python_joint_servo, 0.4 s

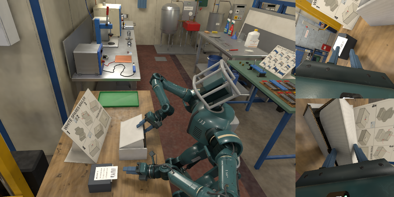R joints 111 24 -96 126 -118 90 13, 445 -41 942, 72 -1 -69, 69 -1 72, 54. L joints 109 67 -127 125 -1 -36 29, 540 216 893, 90 -32 -31, -39 -23 -89, 32. Torso joints 250. Base. Camera 533 803 1721, -11 -83 -55, -99 11 5
right.servo_j([1.938, 0.420, -1.684, 2.191, -2.065, 1.578, 0.234])
right.gripper.move(0.054)
left.servo_j([1.905, 1.163, -2.208, 2.188, -0.021, -0.623, 0.506])
left.gripper.move(0.032)
torso.move(0.250)
base.move(0.000, 0.000, 0.000)

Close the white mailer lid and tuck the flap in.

right.servo_j([1.921, 0.425, -1.659, 2.153, -1.966, 1.568, 0.188])
right.gripper.move(0.058)
left.servo_j([1.833, 1.242, -2.178, 2.064, -0.253, -0.360, 0.405])
